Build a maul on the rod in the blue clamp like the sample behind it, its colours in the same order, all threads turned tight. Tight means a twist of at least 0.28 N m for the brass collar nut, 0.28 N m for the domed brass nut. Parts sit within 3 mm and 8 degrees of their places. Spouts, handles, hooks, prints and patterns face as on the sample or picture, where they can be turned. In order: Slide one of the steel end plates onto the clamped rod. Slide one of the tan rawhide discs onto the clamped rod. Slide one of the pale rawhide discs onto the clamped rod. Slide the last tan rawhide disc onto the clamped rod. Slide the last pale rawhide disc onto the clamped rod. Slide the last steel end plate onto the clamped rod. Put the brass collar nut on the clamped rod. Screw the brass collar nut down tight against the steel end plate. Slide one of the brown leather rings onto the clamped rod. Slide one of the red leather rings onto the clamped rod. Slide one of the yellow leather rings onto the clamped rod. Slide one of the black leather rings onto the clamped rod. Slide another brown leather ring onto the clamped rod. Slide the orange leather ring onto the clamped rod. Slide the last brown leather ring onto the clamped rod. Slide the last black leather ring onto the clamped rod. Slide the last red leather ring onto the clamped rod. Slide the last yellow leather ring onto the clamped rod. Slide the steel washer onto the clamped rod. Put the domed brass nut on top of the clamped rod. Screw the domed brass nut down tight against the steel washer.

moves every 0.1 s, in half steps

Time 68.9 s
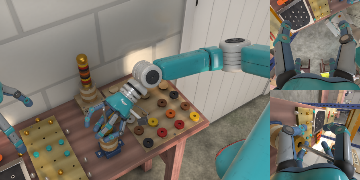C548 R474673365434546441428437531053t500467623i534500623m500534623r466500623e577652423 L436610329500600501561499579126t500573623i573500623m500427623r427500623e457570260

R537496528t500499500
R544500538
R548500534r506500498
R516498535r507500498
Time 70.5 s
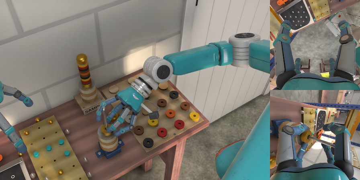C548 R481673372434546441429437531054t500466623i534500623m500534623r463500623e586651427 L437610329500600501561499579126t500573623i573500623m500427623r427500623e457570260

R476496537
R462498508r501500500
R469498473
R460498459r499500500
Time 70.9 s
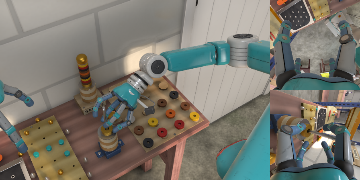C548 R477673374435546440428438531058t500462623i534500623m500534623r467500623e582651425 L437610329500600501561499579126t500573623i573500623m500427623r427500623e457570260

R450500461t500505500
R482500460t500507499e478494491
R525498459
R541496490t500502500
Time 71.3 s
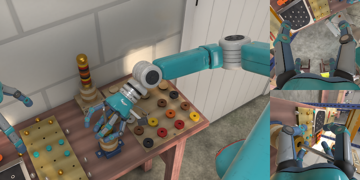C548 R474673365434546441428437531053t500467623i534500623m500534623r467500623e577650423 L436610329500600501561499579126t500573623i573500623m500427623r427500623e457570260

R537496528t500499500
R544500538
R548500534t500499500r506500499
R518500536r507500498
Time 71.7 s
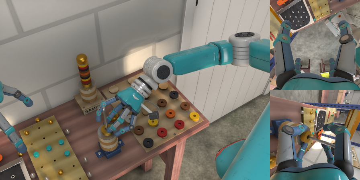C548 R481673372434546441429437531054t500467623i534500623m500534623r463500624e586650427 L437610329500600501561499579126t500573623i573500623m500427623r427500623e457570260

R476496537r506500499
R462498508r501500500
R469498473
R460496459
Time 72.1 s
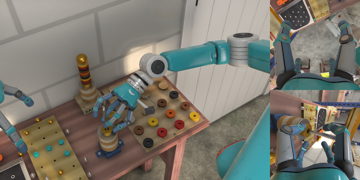C548 R477673374435546440428438531058t500462623i534500623m500534623r467500623e582650426 L437610329500600501561499579126t500573623i573500623m500427623r427500623e457570260

R450500461r499500500
R482500461t500506500e477494493
R524498461t500506500
R541496490t500503500
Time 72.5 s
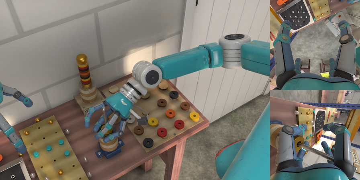C548 R474673365434546441428437531053t500467623i534500623m500534623r466500623e577649424 L436610329500600501561499579126t500573623i573500623m500427623r427500623e457570260

R537498528t500499500
R544500538
R548500534r506500499
R519500537
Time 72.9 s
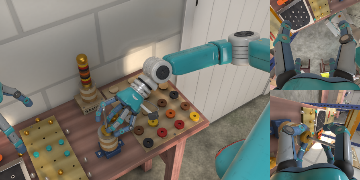C548 R481673372434545441429437531054t500466623i534500623m500534623r462500624e585649428 L437610329500600501561499579126t500573623i573500623m500427623r427500623e457570260

R478498538r507500499
R462498508r501500500
R469498473
R460496459
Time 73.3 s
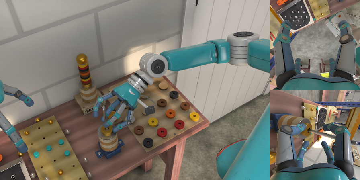C548 R477674374435547440428438531058t500462623i534500623m500534623r467500623e582649426 L437610329500600501561500579126t500573623i573500623m500427623r427500623e457570260

R449496456t500505500r499500500
R475500451t500508500e472496488
R522500457t500508499
R543498491t500503500
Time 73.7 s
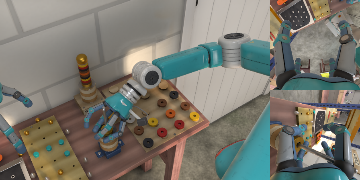C548 R474674365434546441428438531053t500467623i534500623m500534623r467500623e576649424 L436610329500600501561499579126t500573623i573500623m500427623r427500623e457570260

R539496529t500499500
R544500541
R552500538500502496500r504500498
R529502522504502493500
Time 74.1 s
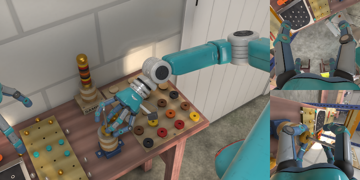C548 R481673371434545440429437531053t500467623i534500623m500534623r462500624e585649428 L437610329500600501561499579126t500573623i573500623m500427623r427500623e457570260

R487498507505502494500r506500498
R475496501r502500500
R488498501502500496500r500500501
hold
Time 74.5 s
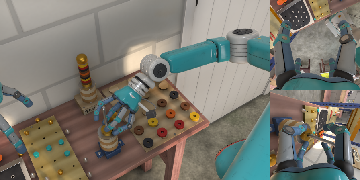C548 R479674372435549442427438530054t500466623i534500623m500534623r467500623e582647427 L436610329500600501561499579126t500573623i573500623m500427623r427500623e457570260

R503496499500500500500r499500500
hold
hold
hold
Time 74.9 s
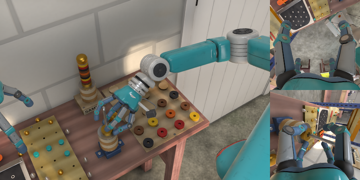C548 R479674372435549442427439530054t500466623i534500623m500534623r466500623e582647427 L437610329500600501561499579126t500573623i573500623m500427623r427500623e457570260

hold
R496498494505500494500
R492498489510500489500
R488498487512500486500
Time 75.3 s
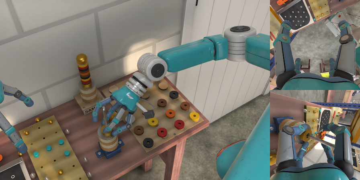C548 R477674371438555444424441527054t500466623i534500623m500534623r466500623e579645427 L437610329500600501561499579126t500573623i573500623m500427623r427500623e457570260

R490498488512500486500t500504500i496500500m500496500r504500500
R496500495t500511500i489500500m500489500r512500500
R502504501504500497500t500508498i488500497m500489497r512500497
R504502502t500520491i473500487m500473487r529500487
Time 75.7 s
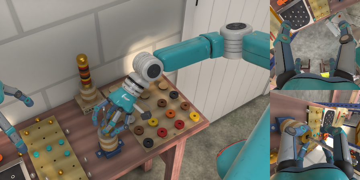C548 R477675370441561447421444524040t500470624i523500621m500524621r470500623e575642427 L437610329500600501561499579126t500573623i573500623m500427623r427500623e457570260

R502502501500504500500t500531481i464500474m500464474r542500471
R504500502500516500500t500532480i469500476m500469476r543500469
R505498503500530500500i486500491m500485491
R507498504500538500500t500530482i488500493m500488493r542500470
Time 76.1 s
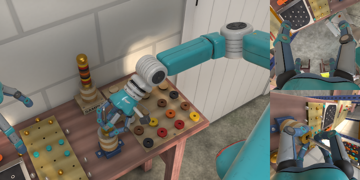C548 R476675370434561456425444535020t500472622i506500612m500506613r471500623e576642427 L437610329500600501561499579126t500573623i573500623m500427623r427500623e457570260

R509498505500540500500
R510500503498540499500m500487491
R510500503498542499500i487500491m500487490
R510500503498542499500t500530483i486500489m500486489r542499470
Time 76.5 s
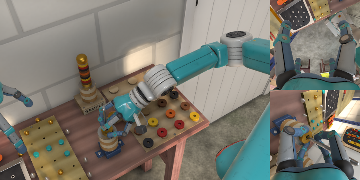C548 R476675371424561476437443554021t500472621i505500613m500506613r471500623e577648425 L436610329500600501561499579126t500573623i573500623m500427623r427500623e457570260

R510500503498542499500
R510498503498542499500
R509498500498544499500
R509498500498544499500
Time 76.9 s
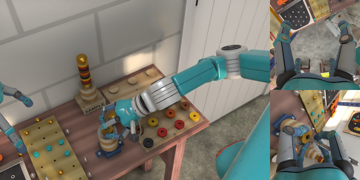C548 R476675372421561497455443569021t500471621i506500613m500506613r472500623e575656419 L436610329500600501561499579126t500573623i573500623m500427623r427500623e457570260

R509500500498544499500
R510500498498546499500e473526461
R510498498497544501500e473520461
R510498498497530501500
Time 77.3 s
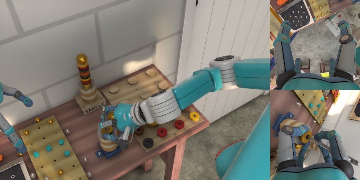C548 R476675373422561518474444579022t500470621i506500613m500506614r472500624e569660412 L436610329500600501561499579126t500573623i573500623m500427623r427500623e457570260

Rt500531484r541499468
R505498498498508499500t500530485i484500487m500485487r540499469
hold
hold
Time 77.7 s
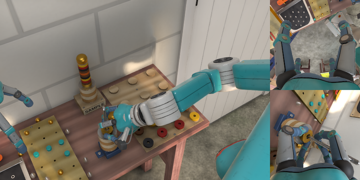C548 R476675373424562520476444580022t500471621i507500614m500506614r473500623e568661410 L437610329500600501561499579126t500573623i573500623m500427623r427500623e457570260

R506498496499518502500
R505498498499528502500t500524490i487500490m500488490r533499479
R498492499499522502500t500508498i495500497m500496497r513500495
R492486503t500499500i501500500m500501500r499500500
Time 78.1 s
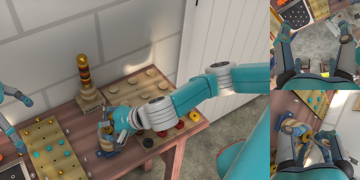C548 R476675373427562528484444582023t500469621i507500614m500506615r472500623e566662407 L437610329500600501561499579126t500573623i573500623m500427623r427500623e457570260

R492486503t500499500i502500500m500502500r498500500
R495490502t500499500i504500501m500504501r498500500
Rt500498500i504500501m500504501r498500500
Rt500489501i522500506m500522506r491500499
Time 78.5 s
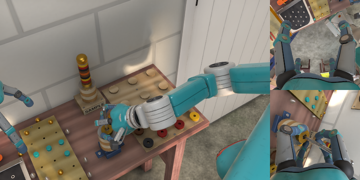C548 R475673373427561529487445582031t500466621i511500615m500511616r467500624e564661406 L437610329500600501561499579126t500573623i573500623m500427623r427500623e457570260

Rt500487502i525500507m500525507r490500499
Rt500492501i523500506m500523505r494500499
Rt500499501i514500503m500515503
R504498497500502500500t500504500i508500501
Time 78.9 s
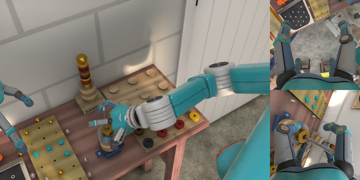C548 R475673373427561530487445582066t500456623i536500622m500536623r460500623e564661406 L437610329500600501561499579126t500573623i573500623m500427623r427500623e457570260

R517496493500504500500t500505500i504500501m500505501
R537492490498508499500
R561492491498512499500
R578496497498518499500i501500500e525518504
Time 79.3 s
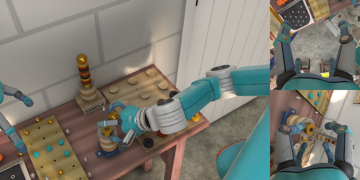C548 R482672372429562533491446583065t500460623i539500623m500539623r460500623e566664405 L437610329500600501561499579126t500573623i573500623m500427623r427500623e457570260

R588508518499520497500e538520513
R584516538499522497500e553522523
R574522558499522497500e562520527
R563526570499522497500e568514530
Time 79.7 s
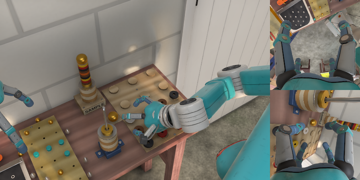C548 R501677382437564544505447584065t500461623i539500623m500539623r460500623e577668409 L437610329500600501561499579126t500573623i573500623m500427623r427500623e457570260

R555530577499522497500e572510530
R549532579499522497500e573506528
R547532580499522497500e571502527
R547532580498522499500e570500525
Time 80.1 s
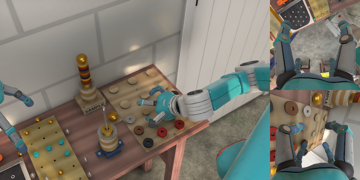C548 R511683397445565552516447583065t500461623i539500623m500539623r460500623e592669415 L437610329500600501561499579126t500573623i573500623m500427623r427500623e457570260

R549530576498520499500e569498519
R548528569499518497500i499500500m500499500e563496517
R542520553499516497500t500504500i494500499m500494499r506500499e548494511
R534512535500512500500t500501500i499500500m500499500r501500500
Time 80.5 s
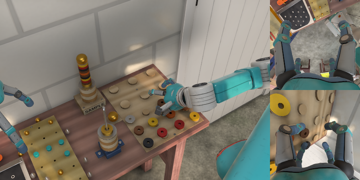C548 R521690413454567558528448581061t500462623i537500623m500536623r463500623e605668419 L437610329500600501561499579126t500573623i573500623m500427623r427500623e457570260

R519504516500506500500m500501500
R506500505
hold
hold
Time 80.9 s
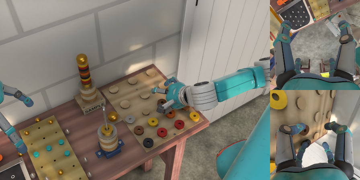C548 R523691415455567559529448581063t500462623i538500623m500538623r462500623e608668420 L437610329500600501561499579126t500573623i573500623m500427623r427500623e457570260

R495508509
R488520519
R486524520
R491524513t500504500i496500500m500496500r504500500
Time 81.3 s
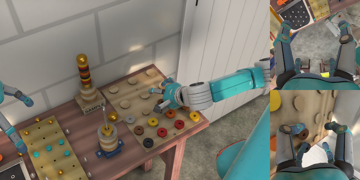C548 R520695418455567559529448580063t500462623i538500623m500538623r462500623e608669419 L437610329500600501561499579126t500573623i573500623m500427623r427500623e457570260

R499518502t500511500i488500500m500488500r512500500
R505510496t500511500i488500500m500488500
R503504495t500506500i495500500m500495500r505500500
Rt500503499i494500498m500494498r506500498
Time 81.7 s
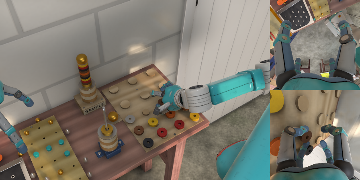C548 R520698418455567559529448580044t500471623i528500623m500528623r470500623e609670418 L437610329500600501561499579126t500573623i573500623m500427623r427500623e457570260

R501498498t500508497i489500495m500489495r513500495
Rt500512495i483500493m500483493r519500492
R501494498r518500493
R498480495t500514495i490500497m500490497r519500494
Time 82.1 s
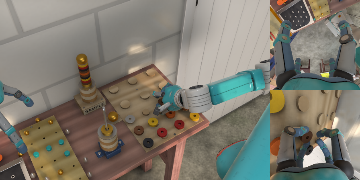C548 R520698418455567559529448581029t500472622i514500617m500514617r473500622e609670418 L437610329500600501561499579126t500573623i573500623m500427623r427500623e457570260

R492462489500496500500i496500499m500496499r518500494e484488510
R482448482500486500500e482478518
R475442474500474500500e482474522
R472438468500468500500e480472521
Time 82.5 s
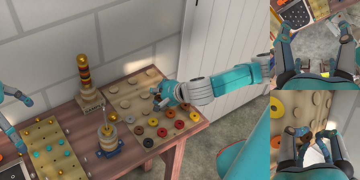C548 R517688414449567554520448583024t500473622i510500616m500510616r472500622e605666421 L437610329500600501561499579126t500573623i573500623m500427623r427500623e457570260

R466438465500464500500e476470521
R462438460500464500500e472468519
R462442460500464500500e469470516
R460442459500464500500e468470515
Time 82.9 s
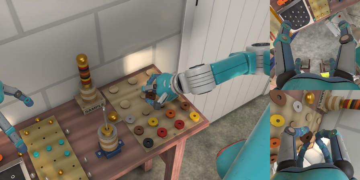C548 R508674404435567537495448585024t500473622i510500616m500510616r472500622e599659425 L437610329500600501561499579126t500573623i573500623m500427623r427500623e457570260

R461444458500464500500e466468514
R459446457500464500500e464466513
R459448457499464502500
R457448456499462502500
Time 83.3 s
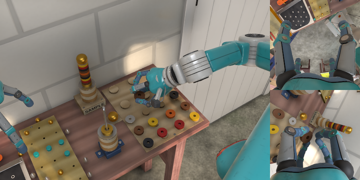C548 R500665396428566521475448581024t500473622i510500616m500510616r472500622e592652428 L437610329500600501561499579126t500573623i573500623m500427623r427500623e457570260

R456448455500464500500
R454450454500464500500
R456452455500464500500
R455452452500464500500
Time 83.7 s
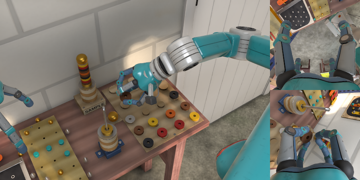C548 R490655386425566501454447572024t500473622i510500616m500510616r472500622e582645428 L437610329500600501561499579126t500573623i573500623m500427623r427500623e457570260

R455454452500464500500
R455462452500466500500
R456468455499468502500
R464478461499478502500e462478487
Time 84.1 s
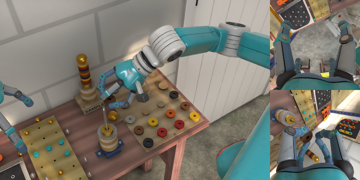C548 R479646374427566480437447557024t500473622i510500616m500510616r472500622e572639426 L437610329500600501561499579126t500573623i573500623m500427623r427500623e457570260

R473488470500488500500
R486496484
hold
hold
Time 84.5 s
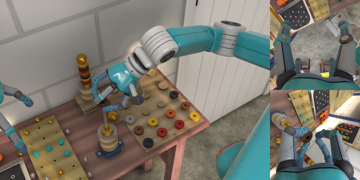C548 R476646371428566478435447554024t500473622i510500616m500510616r472500622e567637424 L437610329500600501561499579126t500573623i573500623m500427623r427500623e457570260

hold
hold
hold
R501502498
R501508498
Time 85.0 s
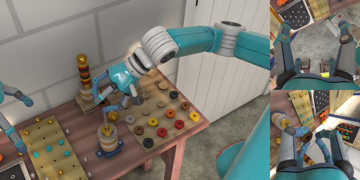C548 R476646371428566478435447554024t500473622i510500616m500510616r472500622e568638424 L437610329500600501561499579126t500573623i573500623m500427623r427500623e457570260

R501514498
R501514498
hold
hold
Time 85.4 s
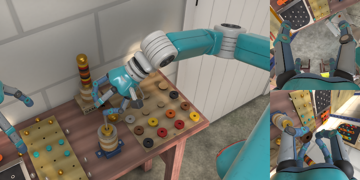C548 R476649371428566478435447555024t500473622i510500616m500510616r472500622e568639424 L437610329500600501561499579126t500573623i573500623m500427623r427500623e457570260

hold
R503514499
R503534499
R501558498
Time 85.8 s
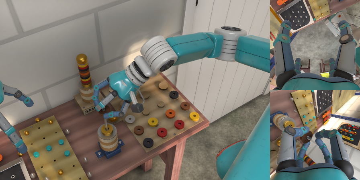C548 R476654371428566478435447554024t500473622i510500616m500510616r472500622e569642423 L437610329500600501561499579126t500573623i573500623m500427623r427500623e457570260

R501574498
R503576499
R503566499
R501552498
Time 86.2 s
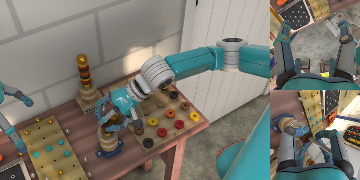C548 R476670371428566478435447555024t500473622i510500616m500510616r472500622e573651421 L437610329500600501561499579126t500573623i573500623m500427623r427500623e457570260

R501536498t500510497r515500495
Rt500503499r505500499
Rt500499500i501500500m500501500r499500500
Rt500498499i502500500m500502500r498500500
